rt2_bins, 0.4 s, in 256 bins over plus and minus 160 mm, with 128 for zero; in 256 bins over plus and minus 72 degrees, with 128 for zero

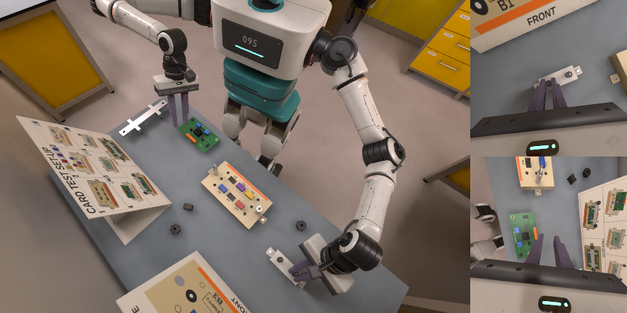R 387 -128 144, 32 11 -94, 86 -46 24, 27. L 584 444 34, 31 -15 -94, -45 -89 0, 15. Base. Camera 679 283 754, -40 -25 -88, -54 84 1

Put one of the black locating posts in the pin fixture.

0 128 128 128 128 128 128 201 119 114 167 128 128 121 235 128 128 128
